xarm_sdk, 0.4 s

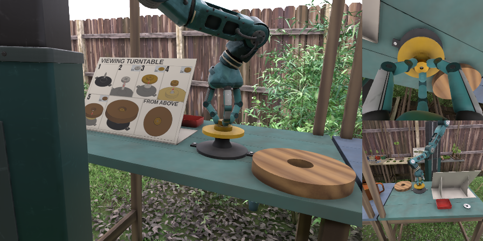R 217 -410 92, -2 -4 -100, -57 -82 5, 23, tips 0 -22 152, 16 9 151, -17 10 151. Base. Camera -452 -240 239, 97 -7 -22, -6 -100 3
arm.set_servo_cartesian([217.4, -409.9, 92.2, 177.3, -0.3, -34.7])
arm.set_gripper_position(134)
arm.move_thumb(0.0, -21.8, 151.5)
arm.move_index(16.0, 9.2, 151.0)
arm.move_middle(-16.9, 9.8, 150.7)
base.move(0.0, 0.0, 0.0)

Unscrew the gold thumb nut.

arm.set_servo_cartesian([216.8, -408.6, 94.1, 177.1, 0.1, 16.9])
arm.set_gripper_position(49)
arm.move_thumb(0.0, 3.1, 137.5)
arm.move_index(-10.0, -7.8, 130.9)
arm.move_middle(9.0, -6.2, 132.8)
